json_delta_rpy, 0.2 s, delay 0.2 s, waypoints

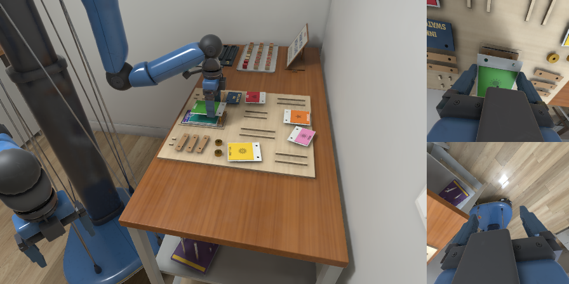R 474 -166 90, 0 0 -100, 0 -100 0, 94. L 268 436 71, 0 0 -100, 59 -81 0, 89. Base. Camera 940 -117 626, -60 48 -64, 66 75 -5

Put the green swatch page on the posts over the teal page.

{"right": {"position": {"x": 0.1, "y": 0.0, "z": 0.0}}, "left": {"position": {"x": 0.2, "y": 0.0, "z": -1.4}, "rotation": {"roll": 0.0, "pitch": 0.0, "yaw": 0.2}, "grip": 0.90}, "base": {"forward": -0.3, "left": 0.1, "turn_left": 0.0}}
